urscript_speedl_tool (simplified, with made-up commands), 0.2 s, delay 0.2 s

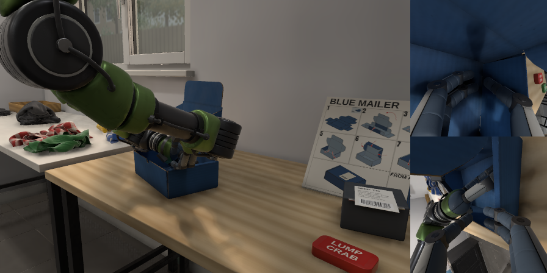R -76 221 767, -38 66 65, 34 75 -57, 18, tips 0 -19 146, 12 17 146, -12 16 146. L -23 306 825, 69 70 -15, 43 -57 -70, 12, tips 0 17 145, 12 -16 147, -12 -6 143. Base. Camera 330, 0 21 98, 100 -1 0

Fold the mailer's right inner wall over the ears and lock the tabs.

right: speedl(in_tool([0.002, -0.014, -0.006, 0.00, 0.12, 0.12]), a=5)
right: rq_move(146)
right: set_thumb([0.000, 0.000, 0.000])
right: set_index([0.000, 0.000, 0.000])
right: set_middle([0.000, -0.005, 0.001])
left: speedl(in_tool([0.000, 0.000, 0.000, 0.00, 0.00, 0.00]), a=5)
left: rq_move(213)
left: set_thumb([0.000, 0.005, 0.006])
left: set_index([0.000, -0.006, 0.000])
left: set_middle([0.000, -0.027, 0.006])
set_base([0.000, 0.000, 0.00])
